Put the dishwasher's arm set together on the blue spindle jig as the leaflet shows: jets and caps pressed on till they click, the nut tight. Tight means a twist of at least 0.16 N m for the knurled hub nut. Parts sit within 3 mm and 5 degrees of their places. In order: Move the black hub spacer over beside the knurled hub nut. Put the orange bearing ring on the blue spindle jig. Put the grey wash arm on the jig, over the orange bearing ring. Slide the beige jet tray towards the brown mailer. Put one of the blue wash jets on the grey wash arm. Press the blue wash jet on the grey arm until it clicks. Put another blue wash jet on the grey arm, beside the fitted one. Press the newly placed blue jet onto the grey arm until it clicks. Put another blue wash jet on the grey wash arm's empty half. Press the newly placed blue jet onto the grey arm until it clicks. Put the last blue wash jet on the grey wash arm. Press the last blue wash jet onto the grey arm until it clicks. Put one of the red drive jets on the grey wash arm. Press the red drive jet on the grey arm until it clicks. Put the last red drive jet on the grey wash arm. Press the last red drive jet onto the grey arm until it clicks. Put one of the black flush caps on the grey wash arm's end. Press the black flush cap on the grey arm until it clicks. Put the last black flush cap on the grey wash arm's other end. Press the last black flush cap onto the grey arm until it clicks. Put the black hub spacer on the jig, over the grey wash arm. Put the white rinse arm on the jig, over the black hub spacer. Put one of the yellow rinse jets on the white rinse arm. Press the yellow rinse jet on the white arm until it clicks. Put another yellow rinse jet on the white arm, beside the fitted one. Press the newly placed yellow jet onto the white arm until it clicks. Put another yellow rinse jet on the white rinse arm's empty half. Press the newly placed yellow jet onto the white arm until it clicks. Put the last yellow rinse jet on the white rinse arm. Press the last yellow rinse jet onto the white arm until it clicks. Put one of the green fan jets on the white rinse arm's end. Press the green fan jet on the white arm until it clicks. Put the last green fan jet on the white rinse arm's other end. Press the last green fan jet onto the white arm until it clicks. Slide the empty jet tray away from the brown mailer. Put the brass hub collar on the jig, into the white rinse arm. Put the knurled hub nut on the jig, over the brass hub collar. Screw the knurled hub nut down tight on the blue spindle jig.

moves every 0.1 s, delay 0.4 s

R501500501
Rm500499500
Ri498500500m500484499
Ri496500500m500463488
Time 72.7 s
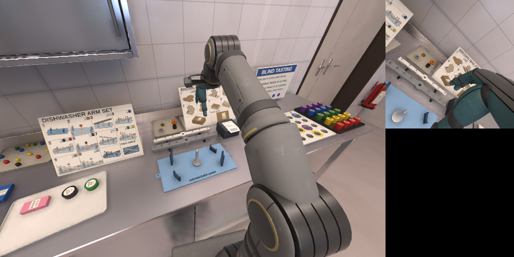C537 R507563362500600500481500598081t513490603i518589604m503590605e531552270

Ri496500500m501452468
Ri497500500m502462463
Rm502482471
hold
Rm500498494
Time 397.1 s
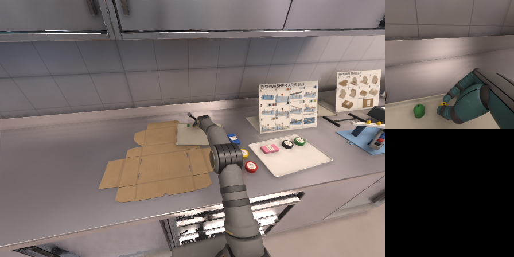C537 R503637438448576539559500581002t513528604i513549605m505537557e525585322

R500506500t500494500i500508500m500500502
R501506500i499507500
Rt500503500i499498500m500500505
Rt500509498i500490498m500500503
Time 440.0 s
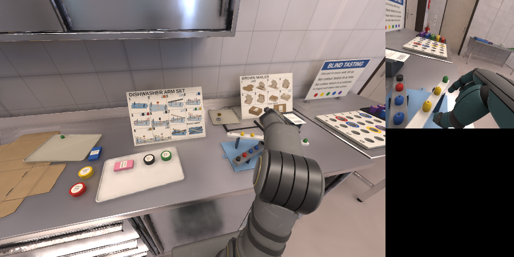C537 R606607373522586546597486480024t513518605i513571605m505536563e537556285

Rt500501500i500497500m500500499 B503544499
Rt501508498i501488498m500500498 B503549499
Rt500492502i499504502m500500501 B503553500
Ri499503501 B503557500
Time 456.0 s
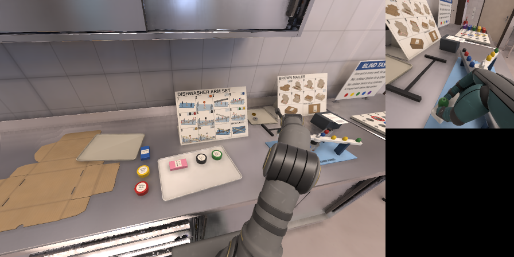C537 R616616392490582557599504512007t513526604i513552605m505537556e550564297

R501481500499501501500t500490500i499511500m500500502
R504485500498503502500t500485500i500516500m500501503
R508491500498506504500t500482500i500518500m500500502
R511496499498509505500t500481500i500519500m500499504
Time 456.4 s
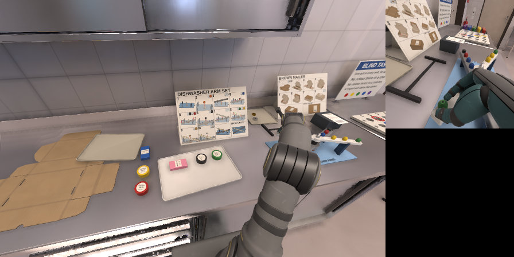C537 R615613392490582557599504512011t513522605i513554605m505537556e550563297

R513498499497510506500t500486500i500514500
R513500498497510506500m500499503
R513501499497510506500
R512503499497510506500
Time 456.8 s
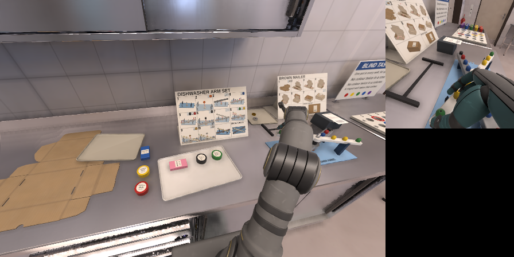C537 R617609392490582556599507508035t513507605i513571606m505538559e551564297

R512504499497510506500
R513505498497510506500
R512505498497509505500
R508506499498507504500
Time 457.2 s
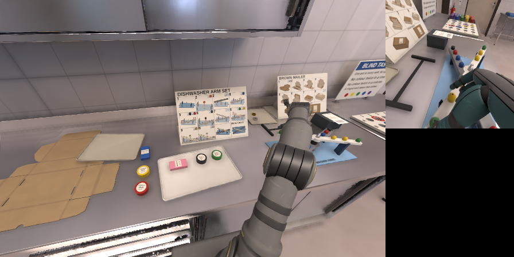C537 R622610392491584554599515494051t513496605i513582606m505536562e554568302

R504506500
R501508500
R500509500
R500510500
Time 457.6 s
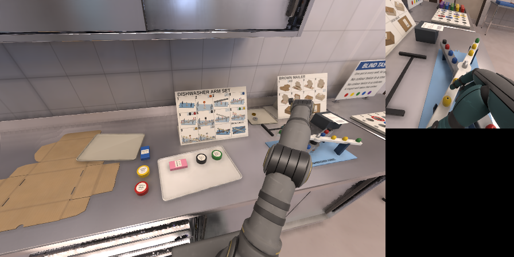C537 R626611391491585552597520484051t513496605i513582606m505536562e556572305

R500509500500500499500
R500510500500500498500
R499513501499500497500
R500517501
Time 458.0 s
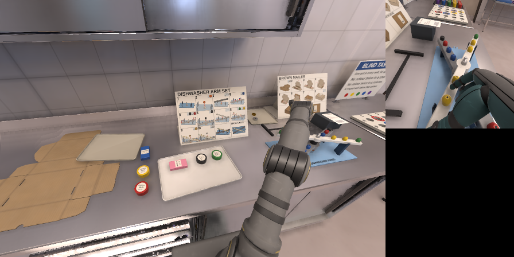C537 R626614391491585552596522482051t513496605i513582606m505536562e557573306

R500520502498500498500t497502500e500501500
R500521502i498502499
Rt493504500
Rt492506500
